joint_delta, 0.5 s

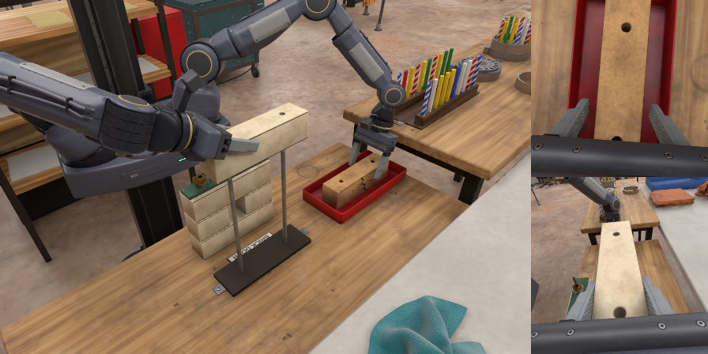R joints 9 47 38 85 19 51 -90, 490 87 360, -13 87 -48, 99 15 0, 57. L joints 54 49 4 74 -2 55 -132, 398 524 61, 5 -34 -94, -99 -15 0, 82. Torso joints 531. Base. Camera 1056 -184 734, -70 39 -60, 52 85 -5

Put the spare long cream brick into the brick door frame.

R515527501514499477470490 L482440487518514542505500 B500500500
